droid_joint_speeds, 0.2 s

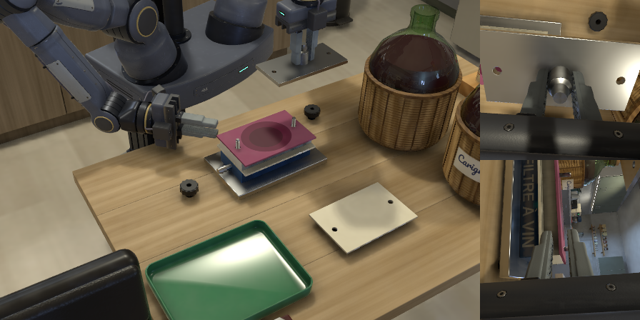R joints 78 40 30 133 90 59 -97, 409 -264 73, 85 53 -2, 2 1 100, 15. L joints -36 50 7 55 -20 89 32, 494 -88 207, 0 0 -100, 22 98 0, 24. Torso joints 347. Camera 1163 -922 835, -54 53 -65, 70 71 0

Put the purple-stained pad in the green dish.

[-0.18, 0.11, 0.07, -0.03, 0.25, -0.12, -0.15, 0.86, 0.00, 0.00, 0.00, 0.00, 0.00, 0.00, 0.00, 1.00, 0.000]
